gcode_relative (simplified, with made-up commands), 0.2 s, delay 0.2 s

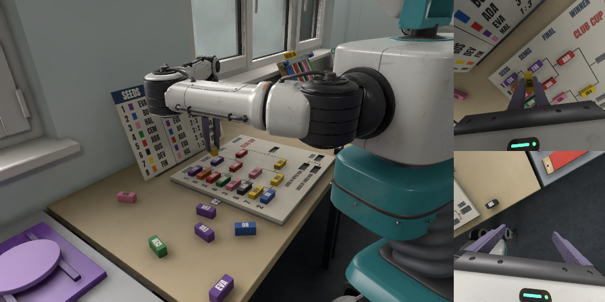R 340 -419 175, 0 0 -100, -20 -98 0, 128. L 542 209 92, 0 0 -100, -10 -100 0, 20. Base. Camera -248 570 488, 80 -42 -43, -48 -88 -4

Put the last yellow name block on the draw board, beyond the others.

T2 G91 G1 X0.5 Y-51.7 Z-1.7 A-0.2 B-0.2 C-12.1 S0.0
